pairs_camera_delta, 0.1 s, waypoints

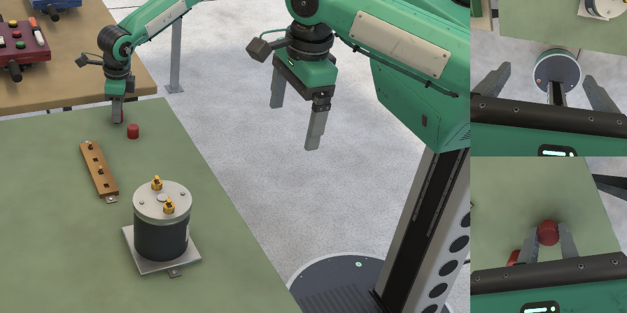R -309 -112 1581, -10 79 60, -2 -61 79, 29. L 92 -57 945, -10 79 60, -39 -59 71, 110. Camera 914, 10 -79 -60

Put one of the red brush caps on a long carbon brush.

R: position x=+1 y=-3 z=-4 rotation rx=+0.0 ry=-0.1 rz=+0.1 grip=-10 | L: position x=+0 y=+0 z=+0 rotation rx=+0.1 ry=-0.6 rz=-0.4
